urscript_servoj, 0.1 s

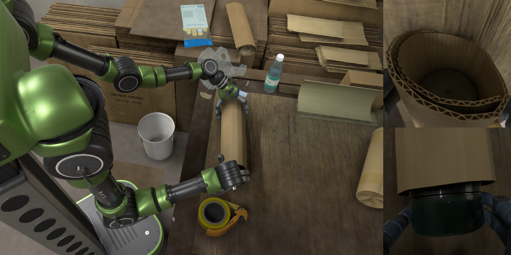R joints 20 -5 108 22 -106 12, 504 -303 774, 63 0 -78, 65 -56 52, 84, tips 0 -51 145, 12 51 147, -12 50 147. L joints -13 38 44 58 -47 129, 703 -63 780, -2 -46 -89, 72 -62 30, 98, tips 0 58 146, 12 -57 147, -12 -57 147. Torso joints 580. Camera 78 -581 1781, 35 46 -82, 81 -59 2
servoj([0.3556, -0.0806, 1.8801, 0.3837, -1.8473, 0.2057]) # right
rq_move(85) # right
set_thumb([0.000, -0.051, 0.145]) # right
set_index([0.012, 0.051, 0.147]) # right
set_middle([-0.012, 0.050, 0.147]) # right
servoj([-0.2341, 0.6547, 0.7651, 1.0158, -0.8285, 2.2521]) # left
rq_move(57) # left
set_thumb([0.000, 0.058, 0.146]) # left
set_index([0.012, -0.057, 0.147]) # left
set_middle([-0.012, -0.057, 0.147]) # left
set_torso([0.580])

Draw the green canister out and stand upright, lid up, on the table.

servoj([0.3602, -0.0810, 1.8997, 0.3611, -1.8487, 0.1771]) # right
rq_move(115) # right
set_thumb([0.000, -0.026, 0.143]) # right
set_index([0.012, 0.031, 0.146]) # right
set_middle([-0.012, 0.031, 0.146]) # right
servoj([-0.2266, 0.6499, 0.7777, 1.0232, -0.8318, 2.2580]) # left
rq_move(87) # left
set_thumb([0.000, 0.052, 0.147]) # left
set_index([0.012, -0.053, 0.148]) # left
set_middle([-0.012, -0.052, 0.148]) # left
